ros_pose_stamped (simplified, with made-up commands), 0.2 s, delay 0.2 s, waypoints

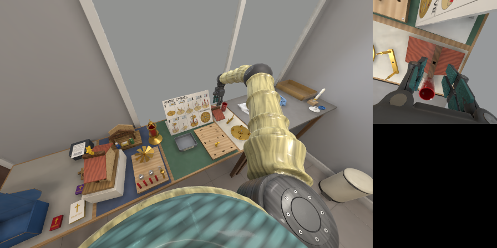R 814 -790 116, -1 1 -100, 100 -9 -1, 46. Base. Camera 120 -50 825, 60 -35 -72, -50 -86 0
pose: {position: {x: 0.8139, y: -0.7898, z: 0.1157}, orientation: {x: -0.740, y: -0.673, z: 0.000, w: 0.006}}
gripper: {position: 0.0465}
base: {forward: 0.0000, left: 0.0000, turn_left: 0.000}

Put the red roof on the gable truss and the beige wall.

pose: {position: {x: 0.8149, y: -0.7880, z: 0.0937}, orientation: {x: -0.740, y: -0.673, z: 0.001, w: -0.001}}
base: {forward: 0.0001, left: 0.0000, turn_left: 0.001}
